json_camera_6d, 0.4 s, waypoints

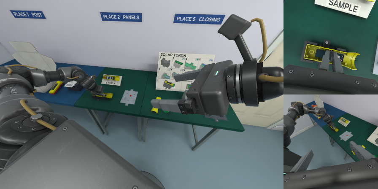R 72 -14 261, -63 2 77, 62 -58 52, 110. L -338 -7 831, 7 35 93, 99 12 -12, 10. Camera 1424, 0 -71 -71
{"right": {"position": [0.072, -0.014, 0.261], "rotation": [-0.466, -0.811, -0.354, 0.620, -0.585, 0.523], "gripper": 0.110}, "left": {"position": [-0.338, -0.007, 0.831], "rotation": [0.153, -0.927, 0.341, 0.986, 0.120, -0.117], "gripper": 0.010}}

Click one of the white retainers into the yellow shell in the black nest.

{"right": {"position": [0.071, -0.016, 0.263], "rotation": [-0.467, -0.812, -0.351, 0.620, -0.583, 0.525], "gripper": 0.110}, "left": {"position": [-0.338, -0.010, 0.830], "rotation": [0.157, -0.920, 0.358, 0.985, 0.120, -0.123], "gripper": 0.000}}
